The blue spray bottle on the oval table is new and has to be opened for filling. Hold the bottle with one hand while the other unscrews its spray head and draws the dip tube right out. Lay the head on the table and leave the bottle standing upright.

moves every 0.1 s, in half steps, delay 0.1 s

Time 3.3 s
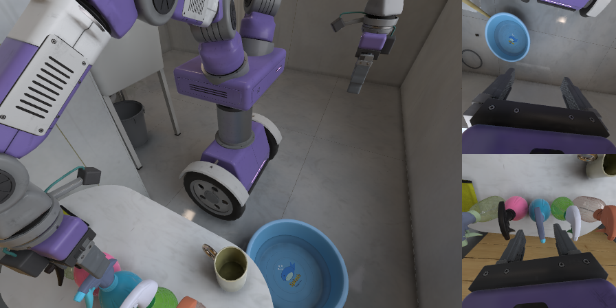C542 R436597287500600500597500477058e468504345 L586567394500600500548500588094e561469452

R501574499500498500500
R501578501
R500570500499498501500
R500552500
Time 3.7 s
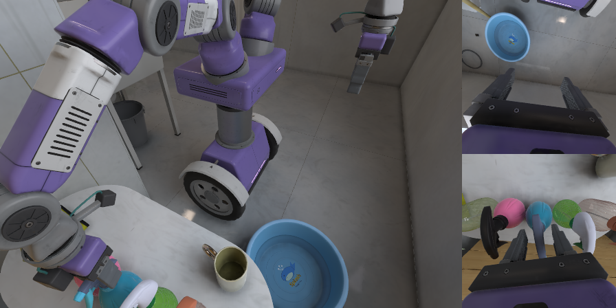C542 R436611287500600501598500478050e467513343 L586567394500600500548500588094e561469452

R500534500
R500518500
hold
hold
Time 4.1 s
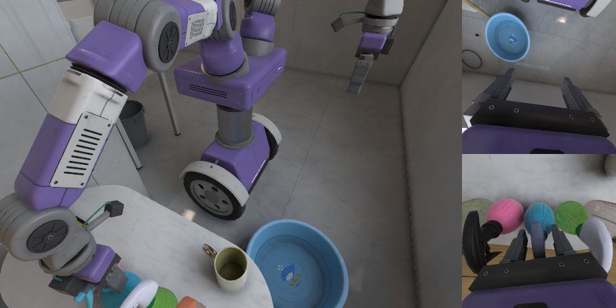C542 R436619287500600500598500479050e467519342 L586567394500600500548500588094e561469452

R500500500500500500460
R500502500500500500460
R500500500500500500460
hold
R500500500500500500460
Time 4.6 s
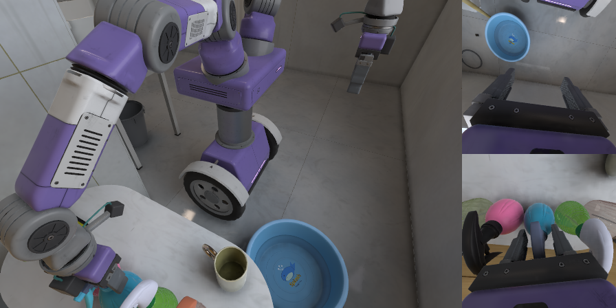C542 R436620287500600500598500479043e467520342 L586567394500600500548500588094e561469452

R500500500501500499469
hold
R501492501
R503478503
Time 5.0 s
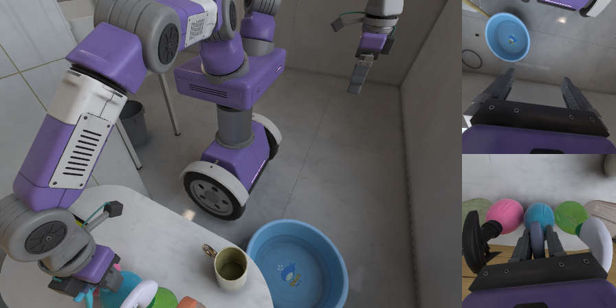C542 R436619287500600500598500479031e466520342 L586567394500600500548500588094e561469452

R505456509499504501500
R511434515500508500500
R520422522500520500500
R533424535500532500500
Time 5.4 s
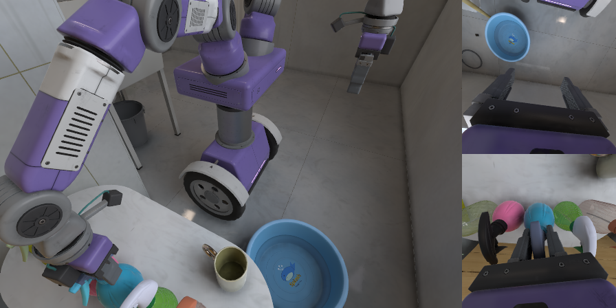C542 R438610289500600500597500476032e468510343 L586567394500600500548500588094e561469452

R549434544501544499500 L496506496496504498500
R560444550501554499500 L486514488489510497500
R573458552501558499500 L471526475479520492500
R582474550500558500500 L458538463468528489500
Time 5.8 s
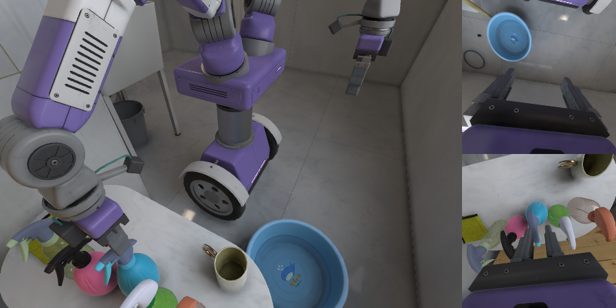C542 R447596298500600499585500447018e477491349 L584569392501600496551503586094e561468453

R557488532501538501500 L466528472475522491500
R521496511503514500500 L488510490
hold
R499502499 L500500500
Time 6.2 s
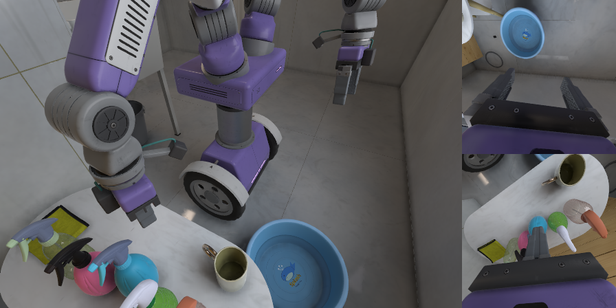C542 R459592305500600500566500425000e484482354 L578574387506598480563512577094e559467453

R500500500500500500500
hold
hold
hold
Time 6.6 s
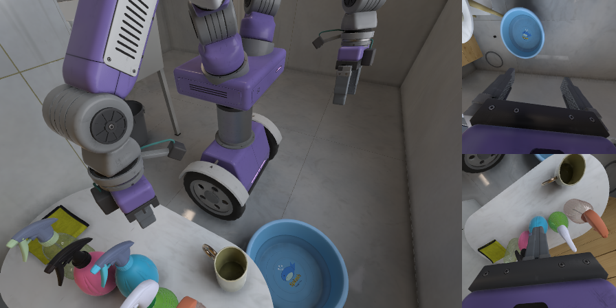C542 R459592305500600500566500425000e484482354 L578574387506598480563512577094e559467453

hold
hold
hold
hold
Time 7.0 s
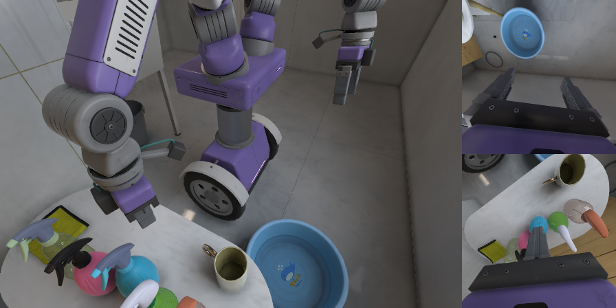C542 R459592305500600500566500425000e484482354 L578574387506598480563512577094e559467453

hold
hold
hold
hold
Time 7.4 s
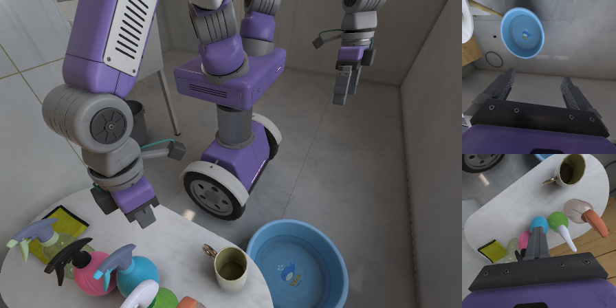C542 R459592305500600500566500425000e484482354 L578574387506598480563512577094e559467453

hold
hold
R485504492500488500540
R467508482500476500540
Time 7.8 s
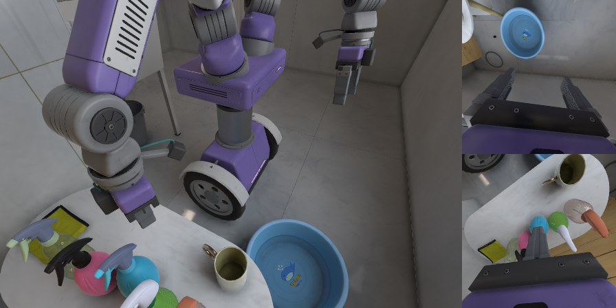C542 R459592305500600500566500425000e484482354 L578574387506598480563512577094e559467453

R446516468500462500540
R432518459500450500540
R440516465500456500540
R460510477500472500528
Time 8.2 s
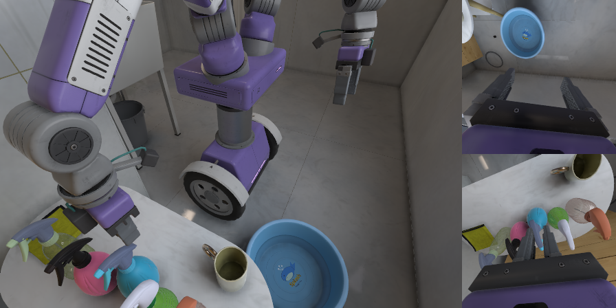C542 R448595298500600500584500446028e477490350 L578574387506598480563512577094e559467453

R481506488500484500500
R492504494
hold
hold
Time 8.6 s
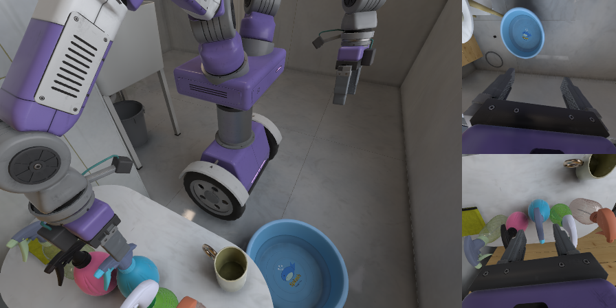C542 R442596295500600501591500458056e473495348 L578574387506598480563512577094e559467453

hold
R500518500500500500494
R500540500500498500500
R499564501
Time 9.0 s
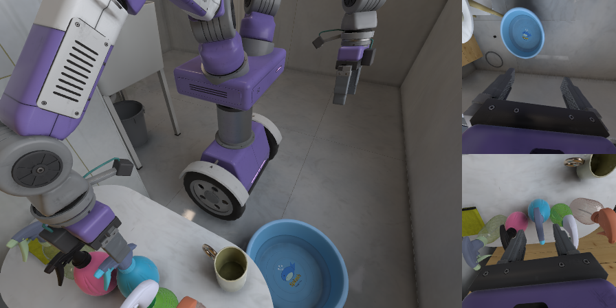C542 R442599295500600500591500458053e473496347 L578574387506598480563512577094e559467453

R499574499
R500572500
R500562500
R499544499499498501500
